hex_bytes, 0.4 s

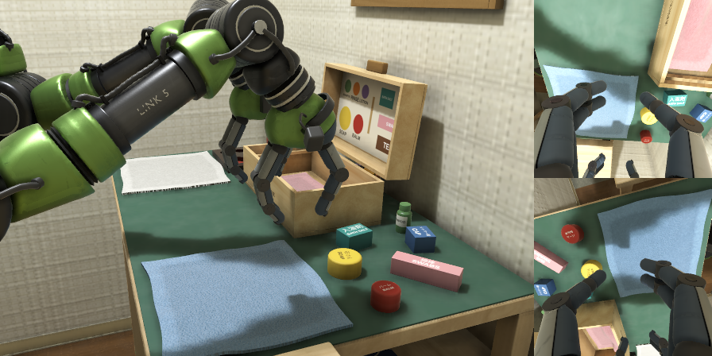R 42 259 602, 0 100 0, -97 0 -23, 45, tips 0 -32 145, 12 31 146, -12 31 146. L -14 260 759, 0 100 0, 94 0 34, 45, tips 0 32 145, 12 -30 147, -12 -31 146. Base. Camera 397, 0 34 94, 100 0 0

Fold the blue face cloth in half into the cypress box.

9489B192E8017F981BA3E8008008008008008008008008006E663C931800800800A59800800800800800800800800800800800800
